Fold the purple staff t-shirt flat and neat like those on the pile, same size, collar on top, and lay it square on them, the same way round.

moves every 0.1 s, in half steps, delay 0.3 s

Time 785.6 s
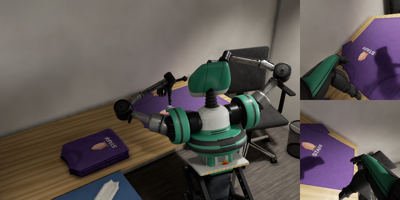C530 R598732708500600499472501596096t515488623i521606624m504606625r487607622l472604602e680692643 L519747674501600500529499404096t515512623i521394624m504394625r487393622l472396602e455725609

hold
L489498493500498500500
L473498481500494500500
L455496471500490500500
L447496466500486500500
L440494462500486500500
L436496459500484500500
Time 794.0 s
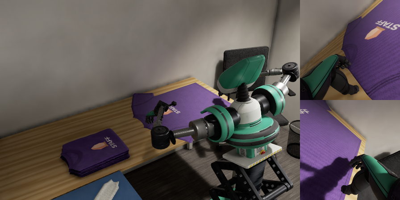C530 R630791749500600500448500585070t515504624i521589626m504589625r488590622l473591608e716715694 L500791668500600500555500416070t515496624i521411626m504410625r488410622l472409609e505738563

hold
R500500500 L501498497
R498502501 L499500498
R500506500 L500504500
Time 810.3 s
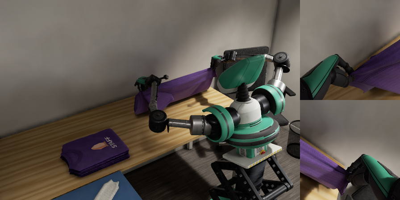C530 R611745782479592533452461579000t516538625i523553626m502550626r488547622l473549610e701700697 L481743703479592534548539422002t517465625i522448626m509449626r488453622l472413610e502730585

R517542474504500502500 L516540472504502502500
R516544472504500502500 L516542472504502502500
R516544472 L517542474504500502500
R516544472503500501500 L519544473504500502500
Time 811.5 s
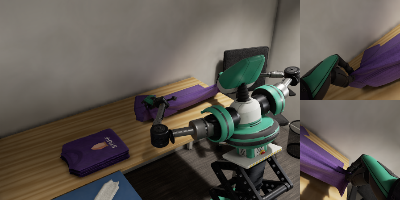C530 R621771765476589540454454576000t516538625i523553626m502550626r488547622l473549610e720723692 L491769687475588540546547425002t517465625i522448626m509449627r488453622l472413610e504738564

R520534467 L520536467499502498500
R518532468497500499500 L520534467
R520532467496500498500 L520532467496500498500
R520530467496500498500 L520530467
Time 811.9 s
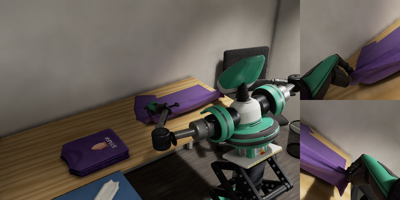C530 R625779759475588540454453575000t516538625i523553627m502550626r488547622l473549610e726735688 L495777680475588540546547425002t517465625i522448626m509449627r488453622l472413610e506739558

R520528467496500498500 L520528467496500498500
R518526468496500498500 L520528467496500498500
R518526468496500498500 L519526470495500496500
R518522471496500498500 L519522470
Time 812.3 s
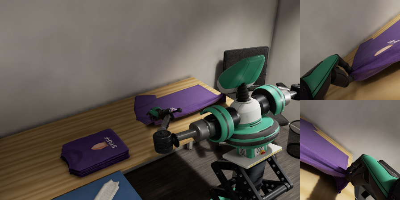C530 R629785752476589538453455576000t516538625i523553627m502550626r488547622l473549610e730748681 L499783674476589538547545424002t517465625i522448626m509449627r488453622l472413610e508739553

R518520471496500498500 L518520471496500498500
R518518471496500498500 L518518471495500499500
R516516472496500498500 L518516471493500497500
R515514475496500498500e510504473 L516514472
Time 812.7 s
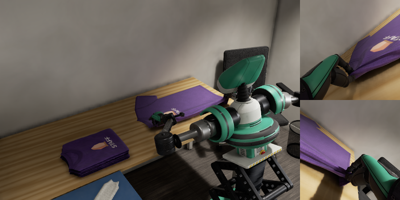C530 R633791746478591536453458577000t516538625i523553627m502550626r488547622l473549610e732756673 L503789667478591536548542423002t517465625i522448626m509449627r488453622l472413610e510738548

R514512477495500496500e509504476 L515512475496500498500
R514510477495500496500e506508475 L514512477496500498500
R513510478495500499500e506508475 L514510480495500496500
R512510481496500498500e505506478 L512508481
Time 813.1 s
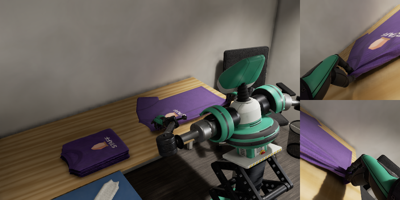C530 R636794740479592533452461578000t516538625i523553626m502550626r488547622l473549610e734760666 L507792661479592533548539421002t517465625i522448626m509449627r488453622l472413610e513737545

R511508484496500498500e505502481 L509506483496500498500
R508504486e505500485 L510504485e507500489
R505502490497500499500
hold
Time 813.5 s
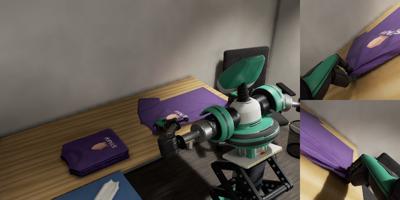C530 R639797736481593530451464580000t516538625i523553626m502550626r488547622l473549610e735761661 L509795657481593531549536421002t517465625i522448626m509449627r488453622l472413610e514736542

hold
L500500500
R500500500
hold
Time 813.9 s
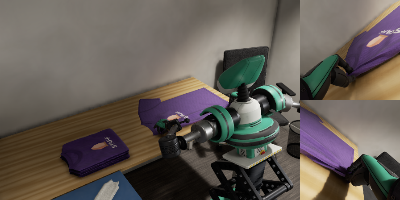C530 R640797734482594529451466580000t516538625i523553626m502550626r488547622l473549610e736761659 L510795655482594530549535420002t517465625i522448626m509449627r488453622l472413610e515736540

Rt504537480
Rt503528487i497483493m502495497r499507501l498506501 L500498500497500499500t502470486i497515493m496506495r499496500
R500498500499500498500t500501498i499508501m502514501r499518502l496521502 Lt499497497i499490501m496489499r498476503l500500499
R502496499496500498500t499476500i499524500m500529500r499533501l498530501 L499496498496500498500t499521500i500475501m497471500r498465502
Rt499468500i498527499m501527500r499532499l501529499 Lt500528501i503470499m498468500r500473500
R501498497496500498500t499471500i498521498m502517499r501519498 L501496497496500498500t500528501m499477499r500484497
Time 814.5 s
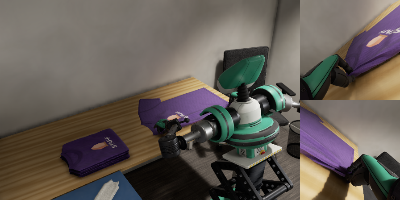C530 R640797734482594529451466580000t516538625i523554627m502551626r487551622l472552610e736761660 L510795655482594529549534420002t515464624i519447626m506448626r487451622l472413610e515736540

R499498498496500498500t500488499i499512498m502511499r501508498l502509498 L502496499496500498500t500512500m499491499r501494498
R500496500496500498500t500498500m501506500 L502496499496500498500i500497499m500499499r501496499
R500496500l501502499 L500498500496500498500t500499500
R502496499496500498500m500501500 L500498500
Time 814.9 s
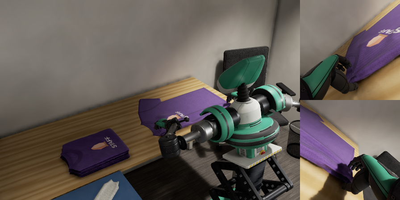C530 R640797733484595526450469581056t515509624i521581626m504579626r487584622l471584610e736760661 L511795655484595527550531419059t515490625i521417626m504415625r486418622l473416611e515735540

L500496500496500498500
R502496499496500498500
R499498498496500498500i500499500 L501496497496500498500
R500496500496500498500 L501496497
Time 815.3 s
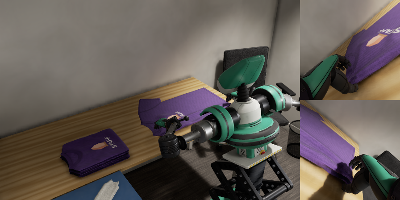C530 R640796733485596524450472582061t515509625i521585625m504585626r487585621l472587609e736759662 L511795655485596524550529418060t515491625i521416625m504416625r487416622l473416611e515735541

L500496500496500498500
R502496499496500498500 L500498500496500498500
L500496500496500498500
R499496498496500498500
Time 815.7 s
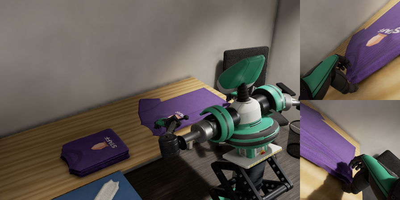C530 R640796733486597522450474583060t515509625i521584625m504585625r487585621l472587609e736758664 L511794654486597522550526418060t515491625i521416625m504416625r487416622l473416611e515735541

L502496499496500498500
R502496499496500498500
R502496499496500498500 L500496500496500498500
R502492499495500496500 L499494498496500498500
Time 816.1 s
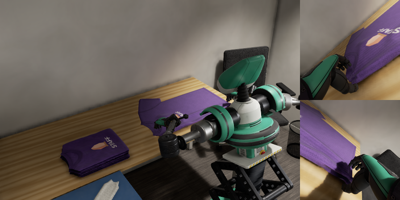C530 R640795733488597519449477583060t515509625i521584625m504585625r487585621l472587609e735757665 L511793654488597520551523417060t515491625i521416625m504416625r487416622l473416611e515735541

R500488500492500495500 L499488498492500495500
R500482500492500495500 L500482500492500495500
R500478500492500495500 L501476502491500496500
R499472503492500495500 L499472503491500496500
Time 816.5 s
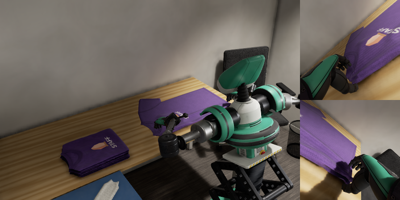C530 R641794732490598516449481584060t515509625i521584625m504585625r487585621l472587609e735756666 L511793654490598517551520416060t515491625i521416625m504416625r487416622l473416611e514735542

R499468505491500493500 L498466504491500493500
R497466507491500493500 L494464506491500493500
R495464508491500493500 L493466509492500495500
R497474507 L495476508493500497500
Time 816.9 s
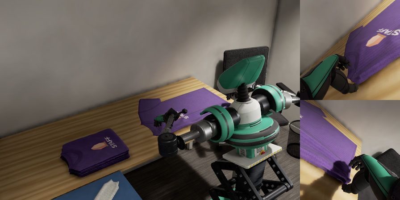C530 R641789733493599511448487585060t515509625i521584625m504585625r487585621l472587609e734753670 L511788654493599511552513415060t515491625i521416625m504416625r487416622l473416611e513735543

R498488504
hold
hold
R492500514t500501500i500498500m500498500r500498500l500497500 L490500515t500499499i500502500m500501500r500502500l500495498
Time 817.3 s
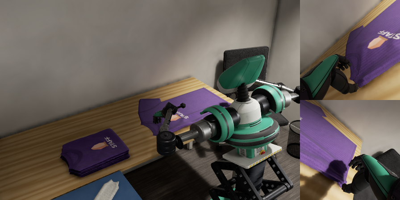C530 R640784734496600506448493585060t515509625i521584625m504585625r487585621l472587609e732749676 L510782655496600506552507415060t515491625i521416625m504416625r487416622l473416611e512735546

R482500532497500499500t500504500i500495500m500495500r500495500l500495500 L482502532t500496499i500505500m500505500r500504500l500498499
R472502547 L472502547497500499500t500499500i500501500m500501500l499499499
R468504552t500504500 L469504553t500490500i500505500m500503500l499502499
R465504558499500498500t500504500i500498500 L466504560t500498500i500502500l499495498
R463504562t501512499i500494500m500497500 L464506564499500498500t500491499i500505500m500503500l499499498e478504564
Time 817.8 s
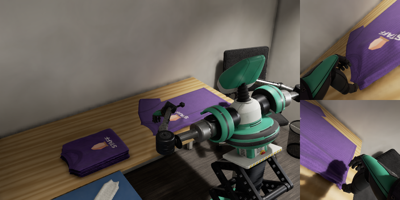C530 R639784736496600506448493585057t515510625i521582625m504583625r487583621l472584609e731745679 L509782658496600506552507415057t515489624i521418625m504417625r487417622l474416611e510736549

R458506567499502498500t500501500i500499500m500499500 L459508569t500502500i500500501m500501500l500501499
R458510570497502499500i500502500e438442551 L457508572i500499500l500503500
R457514572m500501500 L458514574498500501500
R455514573498500501500 L456516575497500499500
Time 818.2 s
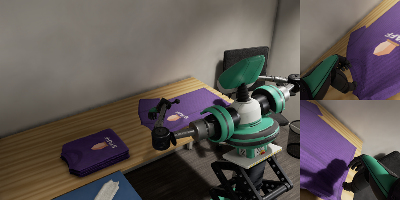C530 R632785748498600504448495585047t515517625i521577625m504579625r487580622l472582609e723731690 L502783670498600504552505415048t515483624i521421625m504420625r487419622l473415609e505738562

R455514573500500500500 L456516575497500499500
R457516572499500498500 L455518573
R459520569 L458520570500500500500
R460520566 L461522568500500500500
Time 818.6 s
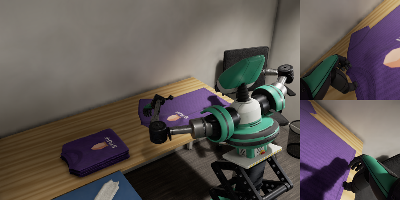C530 R623787762498600502448497585049t515515625i521579625m504579625r487580622l472582609e710720700 L494785685499600502552503414050t515485624i521421625m504420625r487419622l472418609e502740577

R464520561500502500500 L464520561498500501500e511504568
R467518557 L467520557498500501500e513502564
R470518548500500500500 L470518548
R477518539 L477518539500500500500
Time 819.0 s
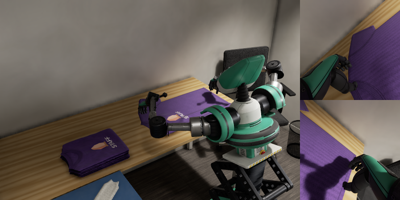C530 R614791776499600501448499585049t515515625i521579625m504579625r487580622l472582609e694717708 L485789699500600501552501414050t515485624i521420625m504420625r487419622l472418609e503743592

R487514524500500500500 L486514523
R496514509 L493514509
R503516501 L500518500
R502518499 L502520499
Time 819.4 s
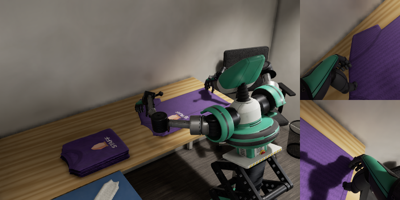C530 R608795786500600500448500585049t515515625i521579625m504579625r487580622l472582609e682721712 L479793709500600500551500414050t515485624i521420625m504420625r487419622l472418609e506743604

R502520499 L501520497
R500518500 L499516498
L500510500
hold
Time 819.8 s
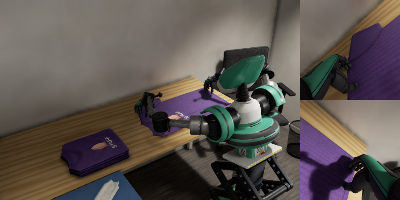C530 R608798788500600500448500586049t515515625i521579625m504579625r487580622l472582609e680722713 L479797711500600500551500414050t515485624i521420625m504420625r487419622l472418609e506745606

hold
R500502500
Rt500499500
hold
